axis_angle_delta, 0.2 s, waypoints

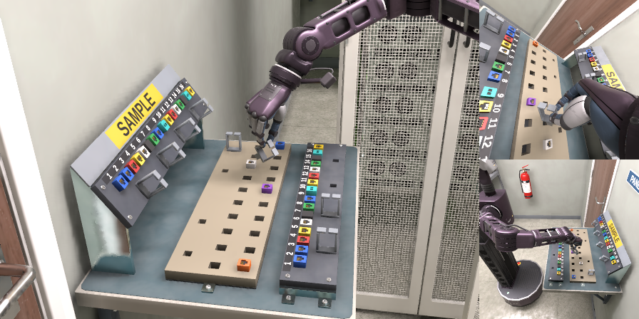R 571 -170 112, 11 -7 -99, 55 84 0, 2, tips 13 29 104, 13 49 105, 5 38 53, -9 35 47, -18 35 43. Base. Camera 380 789 597, 22 -85 -47, -97 -23 -5

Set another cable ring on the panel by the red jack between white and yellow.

position: -0.2 0.8 0.0; rotation: 0.35 0.51 -0.79 9.5; gripper: 0.1; thumb: 0.1 1.1 -0.4; index: 0.2 -1.1 -0.4; middle: 0.0 0.0 0.0; ring: 0.1 -0.1 0.1; little: 0.0 0.0 0.0
base: 0.0 0.0 -0.1
